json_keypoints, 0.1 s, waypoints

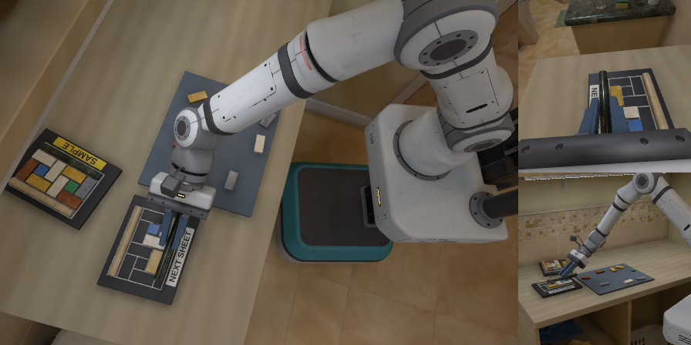R 655 235 77, 21 77 -60, 96 -27 -1, 14. Camera 592 313 733, -16 -32 -94, -99 1 16
{"arm": {"points": [629.0, 142.3, 148.9, 638.4, 239.2, 76.6, 671.3, 229.9, 76.4]}}

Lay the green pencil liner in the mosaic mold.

{"arm": {"points": [633.8, 156.6, 130.6, 644.8, 253.1, 58.4, 674.6, 244.7, 58.4]}}
